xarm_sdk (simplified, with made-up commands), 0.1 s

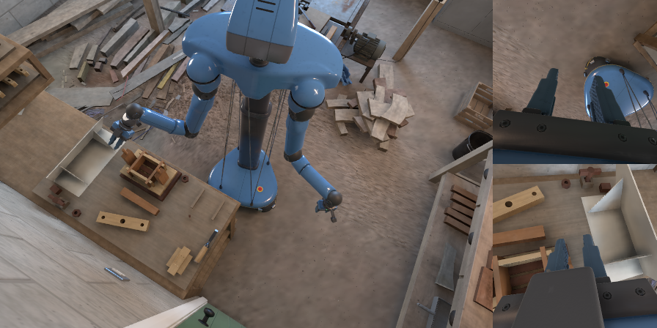R 342 -627 1148, 57 -46 -68, -36 -89 30, 24. L 320 501 866, 1 0 -100, 24 -97 0, 45. Base. Camera 828 99 2443, -39 -5 -92, -24 97 5
right.set_servo_cartesian([342.1, -627.4, 1148.4, 156.4, -42.2, -5.5])
right.set_gripper_position(216)
left.set_servo_cartesian([319.7, 501.4, 866.2, 180.0, -0.5, 13.9])
left.set_gripper_position(411)
base.move(0.0, 0.0, 0.0)

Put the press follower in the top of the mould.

right.set_servo_cartesian([342.3, -627.8, 1147.9, 156.4, -42.2, -5.5])
left.set_servo_cartesian([320.1, 501.0, 866.2, 180.0, -0.5, 13.9])
base.move(0.1, -2.9, -0.2)
